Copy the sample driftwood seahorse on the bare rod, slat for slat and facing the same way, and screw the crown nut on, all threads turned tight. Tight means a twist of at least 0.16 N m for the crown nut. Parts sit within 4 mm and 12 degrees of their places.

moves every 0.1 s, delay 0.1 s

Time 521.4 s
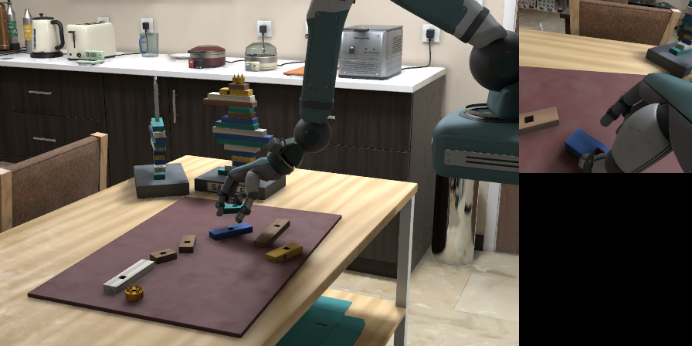C516 R484615586461584461428500570025t515519624i515575626m506544574e545487586

R499513499
R499517499
R500517500
R501513500
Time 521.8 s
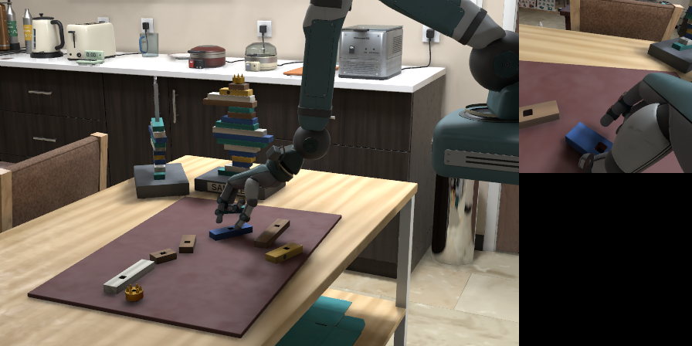C516 R483620585461584461428500570025t515519624i515575626m506544574e543491586

hold
hold
hold
hold
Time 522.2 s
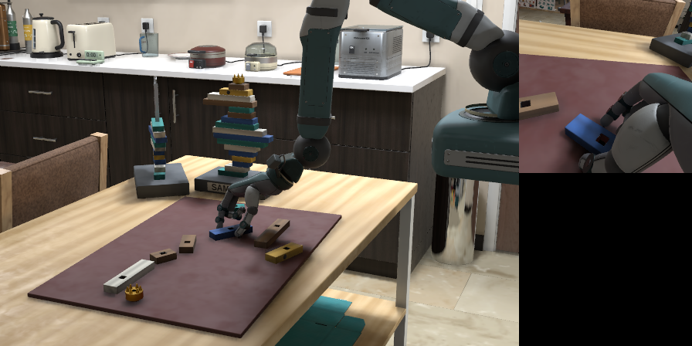C516 R484623585461583461428500570025t515519624i515575626m506544574e541494586

Rt500504500i500494500
hold
Rt500504500i500494500
Rt500504500i500496500
Ri500497500
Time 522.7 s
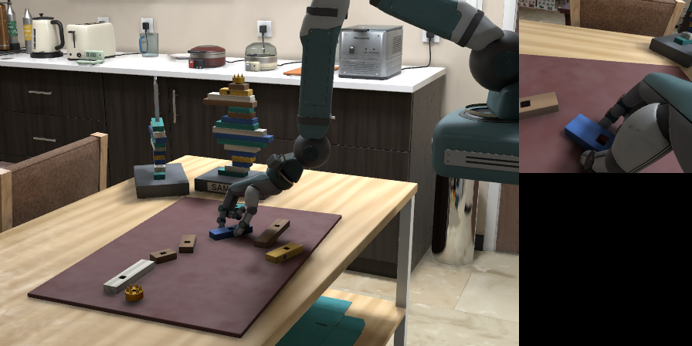C516 R484623585461584461428500570018t516523624i515569626m506544574e541494586

Rt500504500
Ri501495499
Rt500507498i501490497m500500498
R499500500502498499500t500509498i501487497m500500497
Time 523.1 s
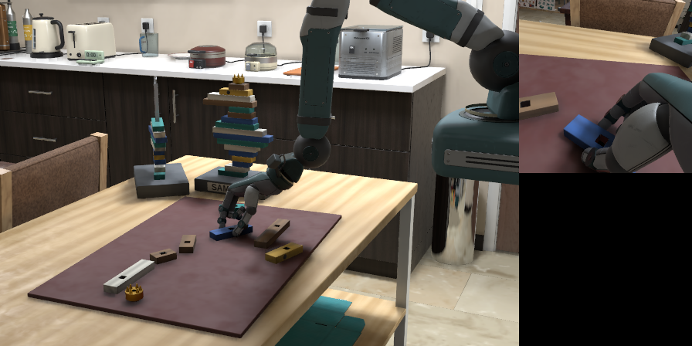C516 R484623585461584461428500570014t516526624i516566625m506544573e541494586

R498499499510489492500t501508498i501491498m500500497
R496498498518479486500m500500497
R496498497521474485500t500507499i501493499m500500497
R497498497521473488500t499505499i500494499m500500497
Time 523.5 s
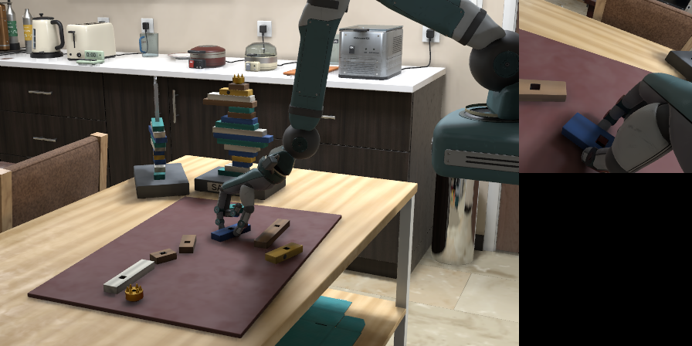C516 R483623585481594471415499553013t516526624i516565625m506544570e542491585

R498499497520472491500i500495499m500500497
R498499497520472494500t500503499i500497499m500500497
R499499496519472497500t500502499i500498499m500500499
R500500496520472499500t500501500i500499500m500500501
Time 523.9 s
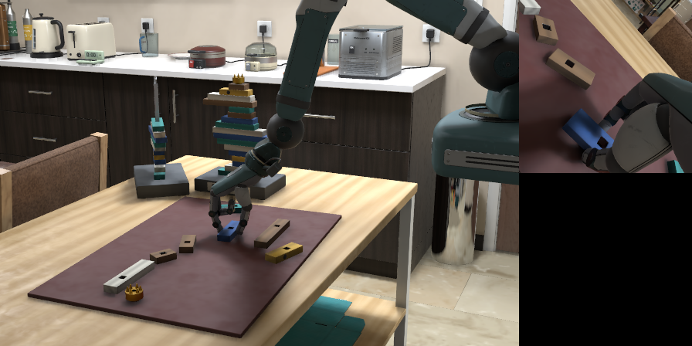C516 R483623585499600502400499508014t515525624i515565625m507544566e544488582

R501501496520472501500m500500503
R501501496521472503500t501504499i501497499
R502501496522472506500t501503500
R504502496524472509500
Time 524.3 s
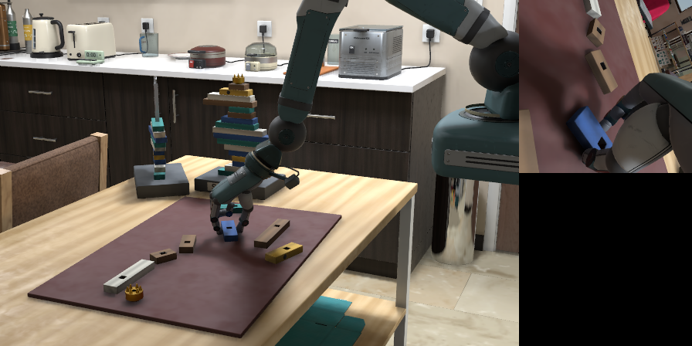C516 R483623585490596528405499470014t515525624i515565625m507544568e544489581

R505504497527472514500t500505499i500495499
R505504497528474518500t500507499i500494499m500500499
R504502498518484512500m500500498
Rt500505499i501495499
